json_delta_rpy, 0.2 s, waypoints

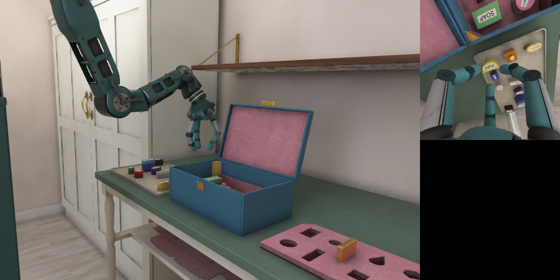R 503 9 140, -1 -1 -100, -69 72 0, 42, tips 0 -29 152, 26 15 153, -26 15 152. Base. Camera -109 -907 349, 57 80 -17, 82 -58 2

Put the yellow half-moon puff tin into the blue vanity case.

{"arm": {"position": {"x": 3.6, "y": 15.0, "z": -41.7}, "rotation": {"roll": 0.7, "pitch": 0.0, "yaw": 2.2}, "thumb": {"thumb_x": 0.0, "thumb_y": 0.3, "thumb_z": 0.0}, "index": {"index_x": 0.2, "index_y": -0.1, "index_z": 0.0}, "middle": {"middle_x": 0.1, "middle_y": -0.2, "middle_z": -0.1}}}
